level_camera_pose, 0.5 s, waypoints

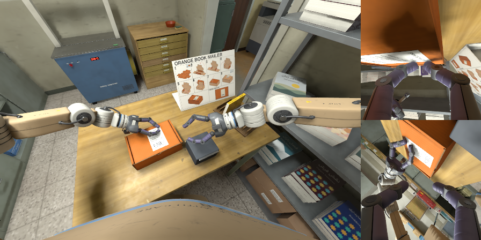R 34 426 272, -87 49 2, 35 65 -68, 40, tips 0 -29 147, 0 28 147. L -115 515 351, 81 57 16, -19 -1 98, 8, tips 0 12 145, 0 -13 147. Base. Head 0 52. Camera 1468, 0 79 62, 100 0 0
R508607318413549502535565432040t500500500i500500500 L471629338581557516481499598008t500500500i500500500 B500500500 E500500

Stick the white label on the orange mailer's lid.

R508607318413549503534564431040 L466626334580558516481500598010t500502501
